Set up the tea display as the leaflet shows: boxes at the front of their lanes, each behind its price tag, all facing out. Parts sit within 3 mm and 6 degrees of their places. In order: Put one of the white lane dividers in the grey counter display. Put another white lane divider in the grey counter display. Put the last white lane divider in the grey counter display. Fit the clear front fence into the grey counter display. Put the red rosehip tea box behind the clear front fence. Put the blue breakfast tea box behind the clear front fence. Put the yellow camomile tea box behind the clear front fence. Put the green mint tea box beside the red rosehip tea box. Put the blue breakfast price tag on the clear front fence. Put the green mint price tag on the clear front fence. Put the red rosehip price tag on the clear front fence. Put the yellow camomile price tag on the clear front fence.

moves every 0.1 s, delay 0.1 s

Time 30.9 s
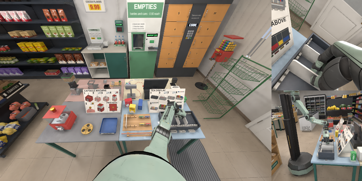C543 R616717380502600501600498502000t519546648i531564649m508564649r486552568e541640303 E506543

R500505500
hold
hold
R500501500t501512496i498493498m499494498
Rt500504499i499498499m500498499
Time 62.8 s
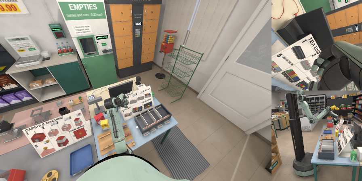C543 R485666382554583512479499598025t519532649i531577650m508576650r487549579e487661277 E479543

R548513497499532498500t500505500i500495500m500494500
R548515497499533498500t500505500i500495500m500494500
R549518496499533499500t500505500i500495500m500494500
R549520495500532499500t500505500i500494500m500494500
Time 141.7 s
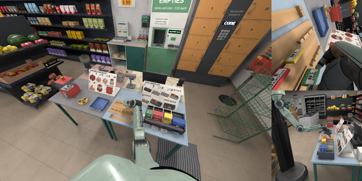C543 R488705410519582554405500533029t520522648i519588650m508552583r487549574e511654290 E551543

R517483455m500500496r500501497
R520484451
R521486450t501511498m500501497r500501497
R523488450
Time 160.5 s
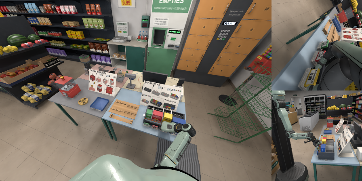C543 R571711344513593535405501532030t519522649i519588650m508554576r487552568e534664258 E551543

hold
hold
R500501500t501505499i501495499
R500500500t500499500i500499500
Ri500501500
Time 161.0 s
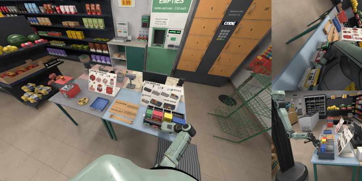C543 R571711344513593535405501532031t519522649i519588650m508554576r487552568e534664258 E551543

hold
Rt500499500i500501500
Ri500501500
Rt500498500i500502500
R500496500t500496500i500506500m500499502r500499502
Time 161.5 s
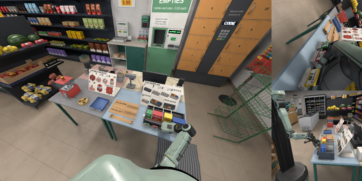C543 R571711344513593535405501532034t519519649i519590650m508554576r487552568e534664258 E551543

R500492500t500493500i500509500m500499506r500498506
R500486498500503500500t500491500i500511500m500500507r500497508
R499480496499508501500m500500507r500498508
R498478493497516502500m499500507r500499506
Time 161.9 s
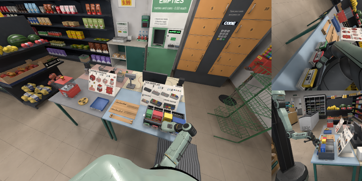C543 R571707343513593535406501534044t519513649i519599650m508553581r487549573e534664258 E551543

R497478491496522503500m499499506
R497477489496526503500r500500502
R498477488495528503500
R498478488496529504500
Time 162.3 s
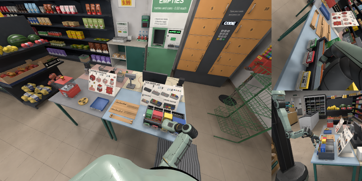C543 R571697339519595525421500561050t519509649i519603650m507553589r487548579e528666253 E551543

R498478488497529505500
R498477488497529505500
R498477488497529506500
R499478488498529506500
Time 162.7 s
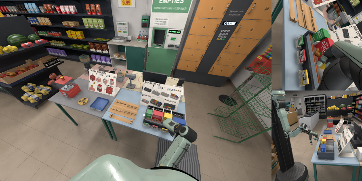C543 R570687333520597510455500589050t519509649i519603650m507553589r487548579e522667247 E551543

R499478487499529506500
R499477487499529506500
R499478487500529506500
R499478487500529505500
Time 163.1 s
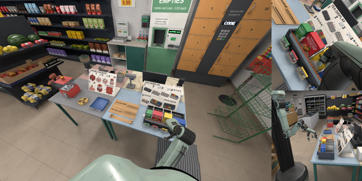C543 R569677327513599501498499600050t519509649i519603650m507553589r487548579e519668244 E551543

R499478487501528505500
R499478487502527506500
R499480488502525505500
R500485491501519504500
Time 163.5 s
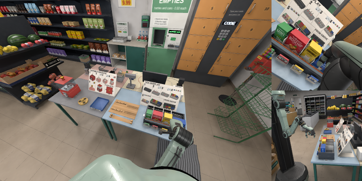C543 R568668321504600499540499592050t519509649i519603650m507553589r487548579e517668243 E551543

R500491494500513502500
R500496497500506501500
hold
hold
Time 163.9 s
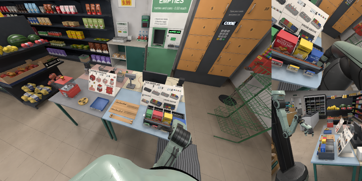C543 R568663318500600501559499581050t519509649i519603650m507553589r487548579e518668243 E551543

hold
hold
hold
hold
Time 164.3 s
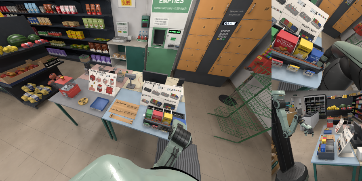C543 R568663318500600501559499581050t519509649i519603650m507553589r487548579e518668244 E551543

hold
hold
hold
hold
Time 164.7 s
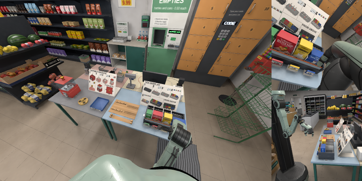C543 R568663318500600501559499581050t519509649i519603650m507553589r487548579e518668244 E551543

done
